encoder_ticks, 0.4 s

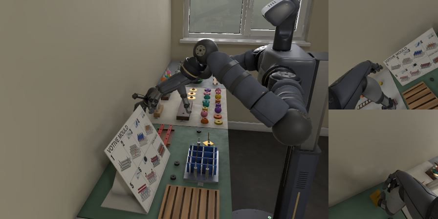R joints 71 19 -94 45 42 -56 104, 751 -243 54, 20 15 -97, 62 -79 0, 1, tips 18 35 106, 18 58 108, 6 43 74, -10 40 66, -21 39 60. L joints 92 85 -59 116 86 -87 30, 450 400 426, 0 0 -100, -100 0 0, 96, tips 15 12 123, 21 -106 124, 4 -106 125, -13 -107 122, -28 -104 102. Torso joints 755. Base. Camera 319 1250 813, 16 -90 -41, -98 -17 -1
2851,2268,979,2559,2526,1410,3233,1,18,35,106,18,58,108,6,43,74,-10,40,66,-21,39,60,3093,3019,1374,3369,3024,1055,2391,96,15,12,123,21,-106,124,4,-106,125,-13,-107,122,-28,-104,102,755,0,0,2048

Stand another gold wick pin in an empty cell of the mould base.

2845,2261,979,2546,2523,1418,3233,0,18,37,106,19,51,107,6,43,74,-10,40,66,-21,39,60,3093,3019,1374,3369,3024,1055,2391,96,15,12,123,21,-106,124,4,-106,125,-13,-107,122,-28,-104,102,755,0,0,2048
